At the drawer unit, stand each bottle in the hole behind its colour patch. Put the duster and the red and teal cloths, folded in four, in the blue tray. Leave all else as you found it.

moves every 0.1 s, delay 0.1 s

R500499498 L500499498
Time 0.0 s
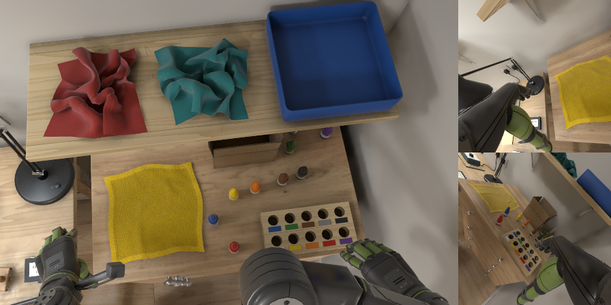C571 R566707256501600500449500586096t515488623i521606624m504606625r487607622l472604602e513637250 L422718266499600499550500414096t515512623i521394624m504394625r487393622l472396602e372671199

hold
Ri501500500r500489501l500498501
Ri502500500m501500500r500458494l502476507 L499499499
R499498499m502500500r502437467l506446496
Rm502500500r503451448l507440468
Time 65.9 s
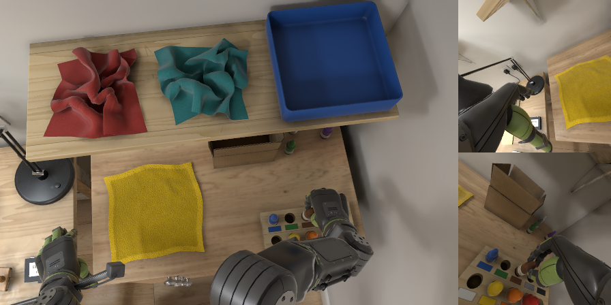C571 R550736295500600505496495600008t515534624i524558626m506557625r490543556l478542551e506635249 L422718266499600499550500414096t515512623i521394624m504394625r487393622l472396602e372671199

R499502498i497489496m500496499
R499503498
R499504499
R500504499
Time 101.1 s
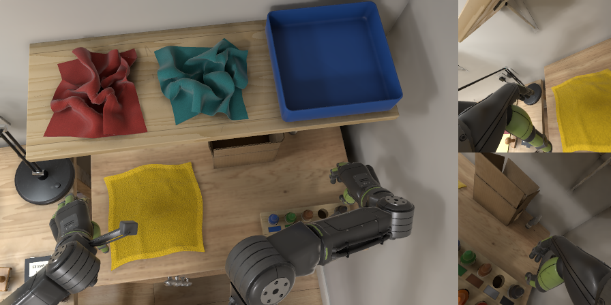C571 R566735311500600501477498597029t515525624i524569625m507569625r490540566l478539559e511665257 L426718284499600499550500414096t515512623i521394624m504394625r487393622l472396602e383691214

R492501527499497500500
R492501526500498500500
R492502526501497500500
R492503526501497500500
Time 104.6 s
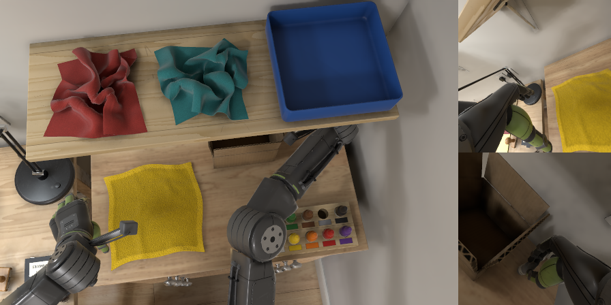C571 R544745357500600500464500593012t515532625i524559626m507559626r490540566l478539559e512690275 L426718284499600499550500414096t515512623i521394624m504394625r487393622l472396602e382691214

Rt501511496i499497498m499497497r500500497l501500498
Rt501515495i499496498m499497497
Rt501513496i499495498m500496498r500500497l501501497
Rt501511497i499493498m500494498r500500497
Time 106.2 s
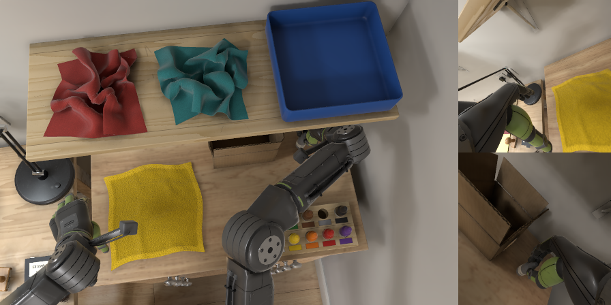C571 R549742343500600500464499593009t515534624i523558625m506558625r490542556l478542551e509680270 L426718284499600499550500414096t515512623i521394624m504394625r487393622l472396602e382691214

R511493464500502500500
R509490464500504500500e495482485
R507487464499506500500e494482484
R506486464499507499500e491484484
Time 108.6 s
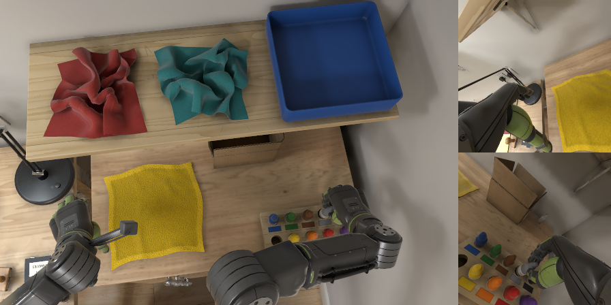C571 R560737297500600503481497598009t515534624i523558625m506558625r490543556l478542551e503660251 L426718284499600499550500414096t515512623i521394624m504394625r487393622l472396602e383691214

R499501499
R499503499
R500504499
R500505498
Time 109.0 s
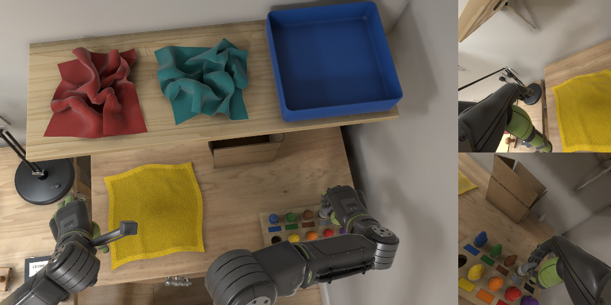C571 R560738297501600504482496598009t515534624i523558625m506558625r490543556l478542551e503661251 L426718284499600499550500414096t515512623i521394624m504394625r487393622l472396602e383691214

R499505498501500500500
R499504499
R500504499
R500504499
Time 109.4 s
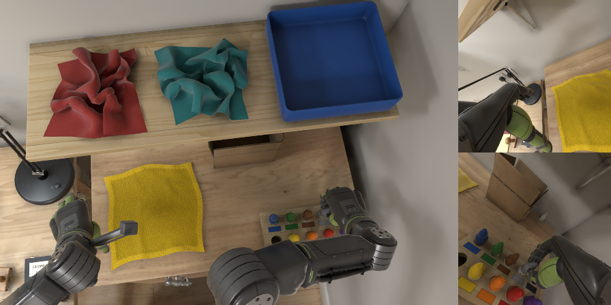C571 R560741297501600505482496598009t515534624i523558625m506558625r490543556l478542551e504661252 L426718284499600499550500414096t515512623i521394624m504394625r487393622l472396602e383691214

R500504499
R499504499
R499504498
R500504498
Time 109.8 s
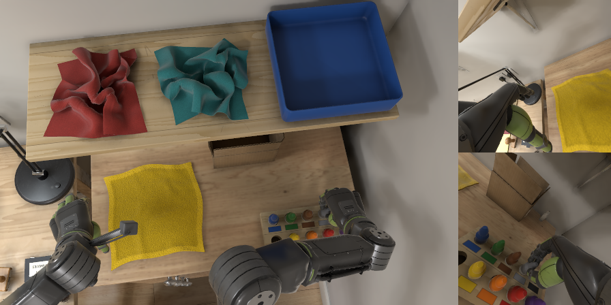C571 R560743297501600505482496598009t515534624i523558625m506558625r490543556l478542551e504662253 L426718284499600499550500414096t515512623i521394624m504394625r487393622l472396602e383691214

R500503499
R499502499
R500499499
R500498499
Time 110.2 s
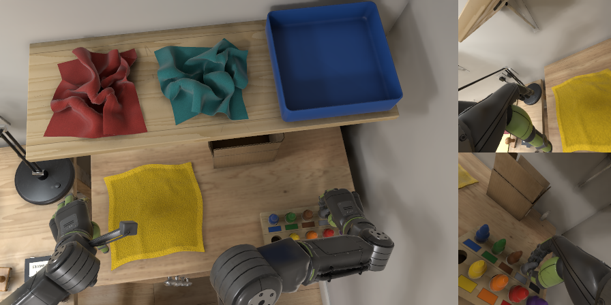C571 R560744297501600505482495598009t515533624i523557625m506557625r490543556l478542551e505662253 L426718284499600499550500414096t515512623i521394624m504394625r487393622l472396602e383691214

hold
hold
hold
hold
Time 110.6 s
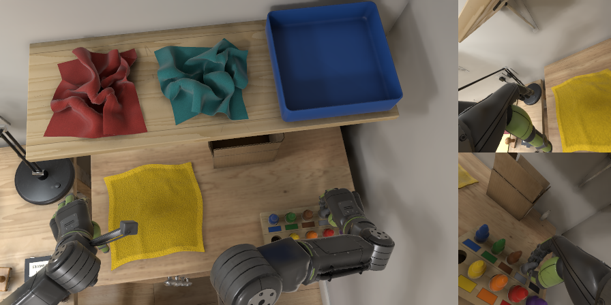C571 R560744297501600505482496598009t515533624i523557625m506558625r490543556l478542551e505662253 L426718284499600499550500414096t515512623i521394624m504394625r487393622l472396602e383691214

Rt501508498i499496499m500496498
Rt500502500i500499500m500499500
Rt500498500i500501500m500502500
Rt500497500i500503500m500504500
Rt500494500i500508500m500509500r500499501l500500501
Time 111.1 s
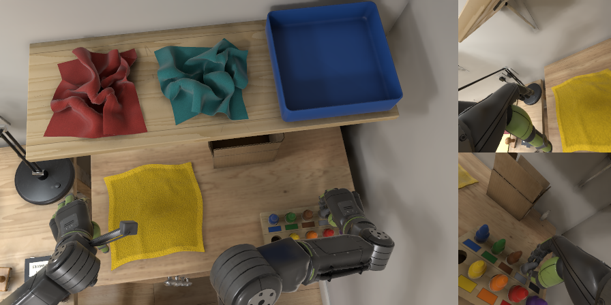C571 R560744297501600505482496598011t515532624i524559625m506559625r490543556l478542551e505662253 L426718284499600499550500414096t515512623i521394624m504394625r487393622l472396602e383691214

Rt500492500i500509500m500509500r500498504l500498504
Rt500496500m500506500l500499503
R499499498m500502500r500499506l501499504
Rl500500503
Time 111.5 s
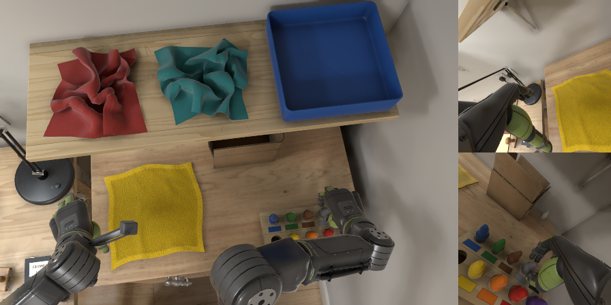C571 R560744297501600505482496598028t514525624i524568625m506568625r490541559l478541554e505662253 L426718284499600499550500414096t515512623i521394624m504394625r487393622l472396602e383691214

Rr500500504l500500503
Rl501498503
Rr500500502l501499503
Rl501499502
R500497499r500499501
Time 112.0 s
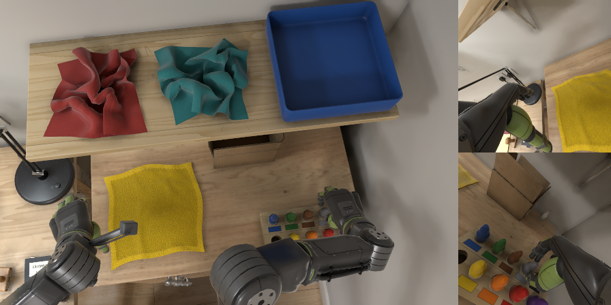C571 R560744297501600505482496598028t514525624i524568625m506568625r490541565l478539559e505662253 L426718284499600499550500414096t515512623i521394624m504394625r487393622l472396602e383691214

R500494499
R500490499
R500485499
R500481500
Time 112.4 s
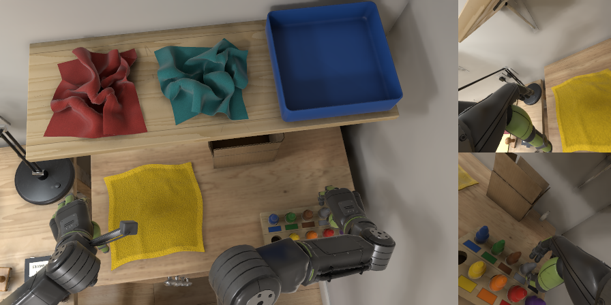C571 R560742297501600505482496598028t514525624i524568625m506568625r490540566l479539560e504662253 L426718284499600499550500414096t515512623i521394624m504394625r487393622l472396602e383691214

R499480504
R498482510501502500500
R498489519501504501500
R497496526502506501500
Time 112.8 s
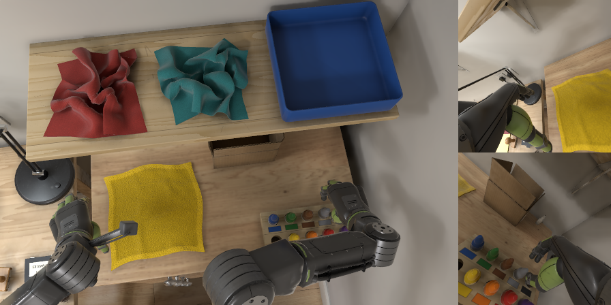C571 R560735299501600505483495598028t514525624i524568625m506568625r490540566l479539560e501661252 L426718284499600499550500414096t515512623i521394624m504394625r487393622l472396602e383691214

R496500529503507501500
R495501530503506501500e497508509
R495500529502506501500e498508509
R495500529502506501500
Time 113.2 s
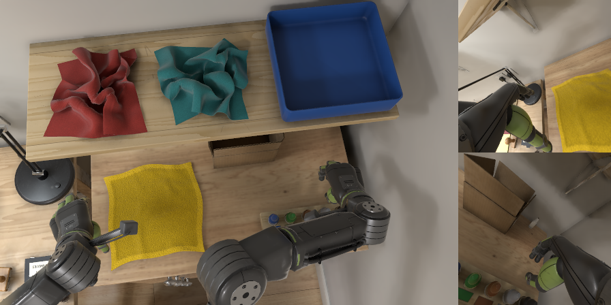C571 R558734312499600508492492599028t514525624i524568625m506568625r490540566l479539560e499665256 L426718284499600499550500414096t515512623i521394624m504394625r487393622l472396602e383691214

R495500529503506501500
R495500529503507501500
R496500530503507501500
R495500530503506501500
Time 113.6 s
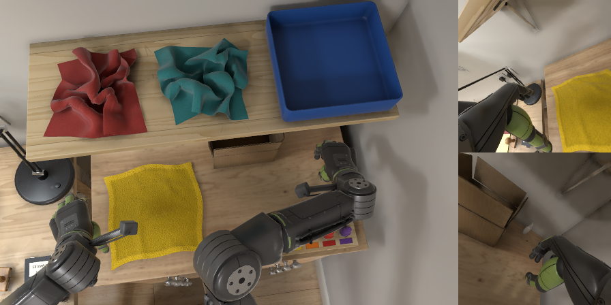C571 R556735325498599511502489599028t514525624i524568625m506568625r490540566l479539560e497669260 L426718284499600499550500414096t515512623i521394624m504394625r487393622l472396602e383691214

R494501529502506501500e499512510
R494501529502505500500
R493500529502505500500
R493500529501505501500
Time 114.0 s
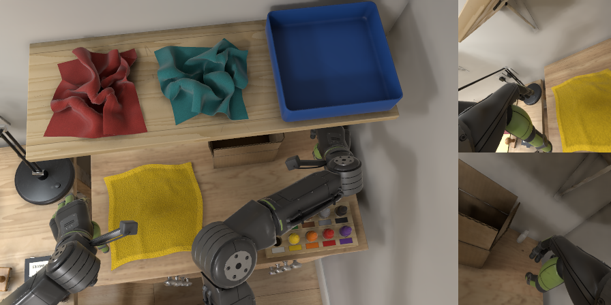C571 R554736339498599514510486599028t514525624i524568625m506568625r490540566l479539560e496675265 L426718284499600499550500414096t515512623i521394624m504394625r487393622l472396602e383691214

R493500529501505501500
R493500529502505501500
R493500529502505500500e503516511
R493500529502505500500e505517511
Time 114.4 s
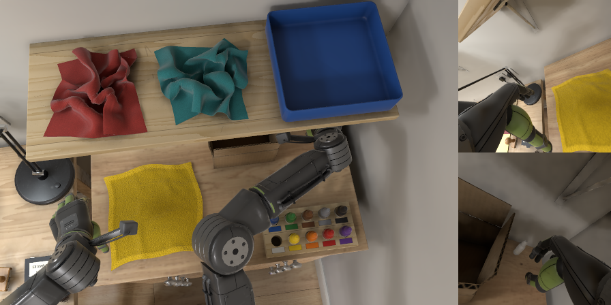C571 R551737352498599515518485597028t514525624i524568625m506568625r490540566l479539560e496682270 L426718284499600499550500414096t515512623i521394624m504394625r487393622l472396602e383691214

R493500527502505501500e506518511
R493500524e506518510
R493500520501502500500e507515509
R494500514
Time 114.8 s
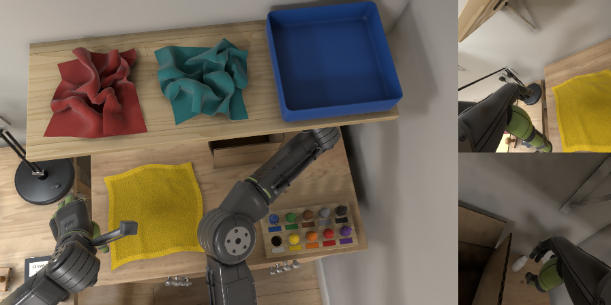C571 R548737365497599517524484596028t514525624i524568625m506568625r490540566l479539560e498690275 L426718284499600499550500414096t515512623i521394624m504394625r487393622l472396602e383691214

R495499509
R498499505
R499499501
hold
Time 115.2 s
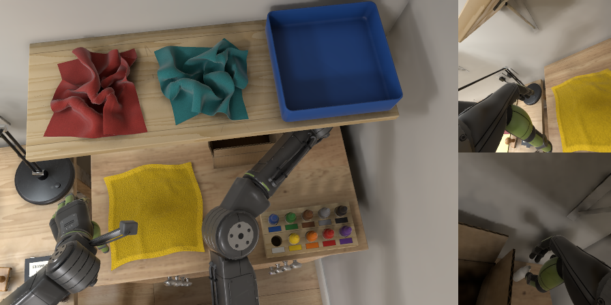C571 R546738370498599517525484595028t514525624i524568625m506568625r490540566l479539560e500693276 L426718284499600499550500414096t515512623i521394624m504394625r487393622l472396602e383691214

hold
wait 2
R500500499
R500502499
R500504499
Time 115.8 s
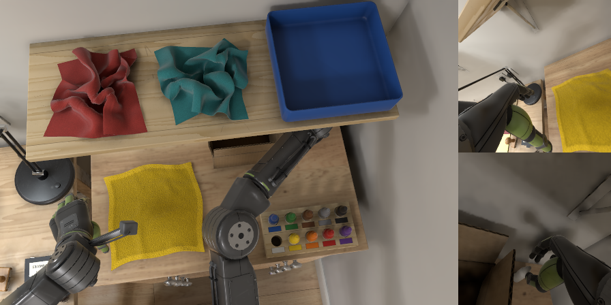C571 R546739370498598517525484595028t514525624i524568625m506568625r490540566l479539560e499693276 L426718284499600499550500414096t515512623i521394624m504394625r487393622l472396602e383691214

R500504499
R500504499
R500504499
R500504498
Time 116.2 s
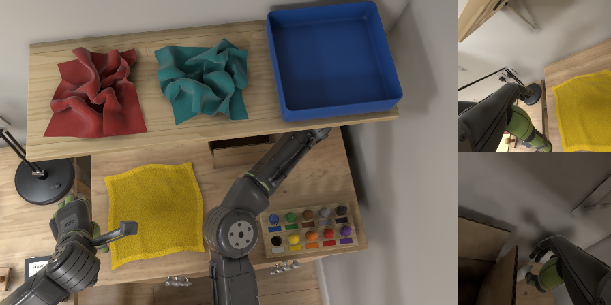C571 R546741370498598517525484595028t514525624i524568625m506568625r490540566l479539560e499694277 L426718284499600499550500414096t515512623i521394624m504394625r487393622l472396602e383691214

R500504498
R499504499
R499504499
R500504498
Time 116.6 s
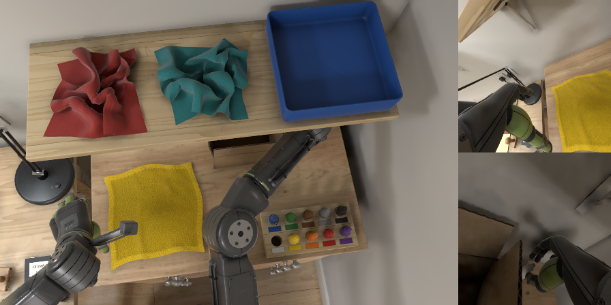C571 R546744371498598517525484595028t514525624i524568625m506568625r490540566l479539560e499695277 L426718284499600499550500414096t515512623i521394624m504394625r487393622l472396602e383691214

R500503498
R499501499
R499500499
hold
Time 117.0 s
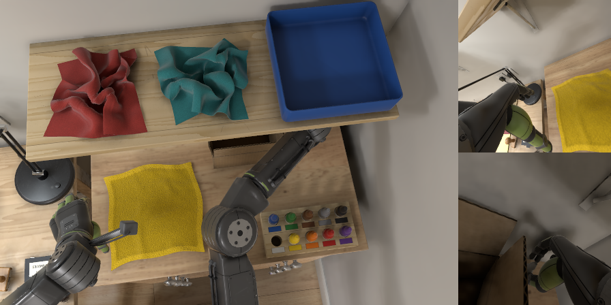C571 R546745371498598517525484595028t514525624i524568625m506568625r490540566l479539560e499696278 L426718284499600499550500414096t515512623i521394624m504394625r487393622l472396602e383691214

hold
Rt501501500i500498500m500498500
Rt501504500i500495500m500495500
hold
Rt500503500i500495500m500495500
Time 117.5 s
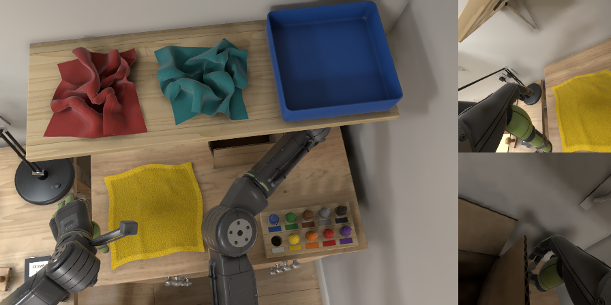C571 R546746371498598517525484595022t515528624i524565625m506565625r490540566l479539560e499696278 L426718284499600499550500414096t515512623i521394624m504394625r487393622l472396602e383691214

Rt500503500i500495500m500495500
Rt500503500i500495500m500495500
Rt500503500i500495500m500495500
Rt500503500i500495500m500495500
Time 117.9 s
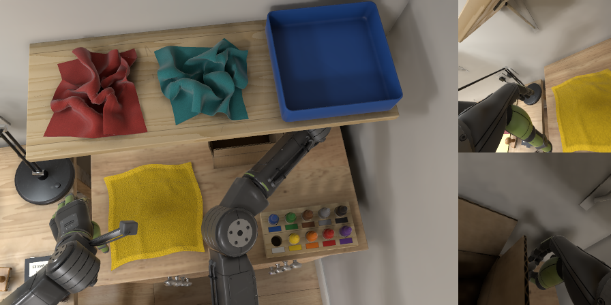C571 R546746371498598517525484595013t515531624i524559626m506559625r490540566l479539560e499696278 L426718284499600499550500414096t515512623i521394624m504394625r487393622l472396602e383691214

Rt500499500i500494500m500497500
Rt500503499i500498499m500498499
Rt501510497i499497498m500497498r500501498l500501498
Rt501516495i498496497m499495497r500500497l501500497
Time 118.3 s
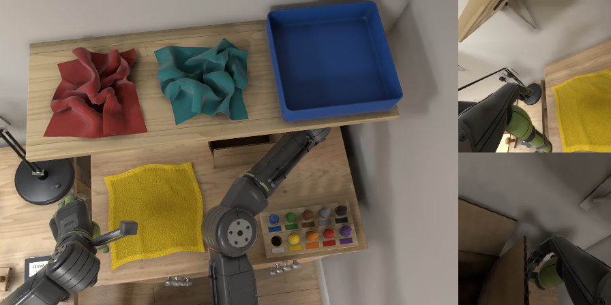C571 R546745371498598517525484595011t515530624i524556626m506557625r490540566l479539559e499696278 L426718284499600499550500414096t515512623i521394624m504394625r487393622l472396602e383691214

Ri498495498r500500497l501500497
Ri499493498m500494497r500500497l501501497
Rt501513497r500500497l501500498
Rr500500497l500500498
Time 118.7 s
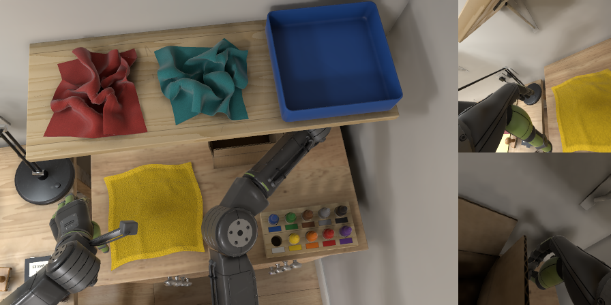C571 R546746371498598517525484595009t515533624i524557625m506557625r490540562l479540555e499696278 L426718284499600499550500414096t515512623i521394624m504394625r487393622l472396602e383691214

Rr500501497l500500498
hold
R500495498t501513496m499493497r500501498l500501498
R500492497
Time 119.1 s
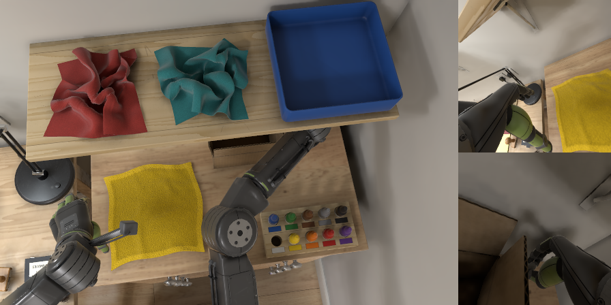C571 R546745370498598517525484595009t515533624i524556625m507557625r490541558l479540553e499696278 L426718284499600499550500414096t515512623i521394624m504394625r487393622l472396602e383691214

R500490492500499500500r500501498
R501491485500498500500
R503493477500497500500r500501499l500501499e495482491
R504496470500496499500e494478489
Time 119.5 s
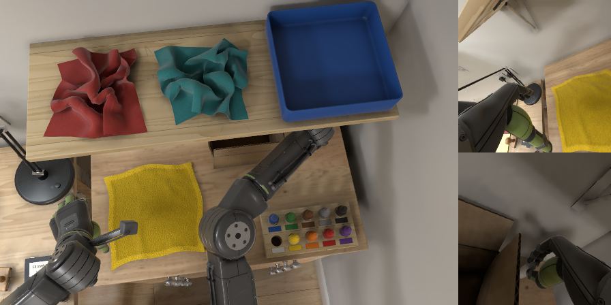C571 R546742366498598517523484596009t515533624i524556625m506557625r490542557l478541552e498693276 L426718284499600499550500414096t515512623i521394624m504394625r487393622l472396602e383691214

R504497465500496499500
R504497463500496499500
R504497463500495500500
R503497464500495500500
